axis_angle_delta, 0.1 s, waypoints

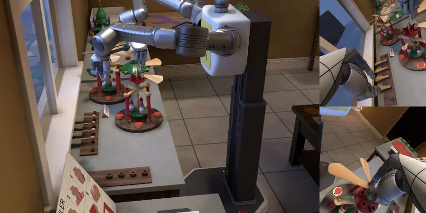R 439 -43 317, 0 -2 -100, -36 93 -2, 2, tips 17 38 134, 17 63 135, 7 49 68, -11 47 60. L 615 259 372, 0 0 -100, -34 94 0, 9, tips 15 -32 135, 16 -68 135, 7 -47 80, -11 -43 71. Base. Camera 543 1747 1015, -9 -88 -47, -99 12 -2

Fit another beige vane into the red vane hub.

right position: -0.2 0.2 -1.9; rotation: -0.01 0.02 1.00 3.9; gripper: 0.0; thumb: 0.1 1.1 -0.4; index: 0.1 -1.0 -0.3; middle: 0.0 0.0 0.0; ring: 0.0 -0.1 0.0
left position: 0.0 0.0 0.0; rotation: -0.40 0.25 -0.88 0.3; gripper: 1.0; thumb: 0.0 0.0 0.0; index: 0.0 -0.1 0.0; middle: 0.0 0.0 -0.1; ring: 0.0 0.0 0.0
base: 0.0 -0.1 0.0
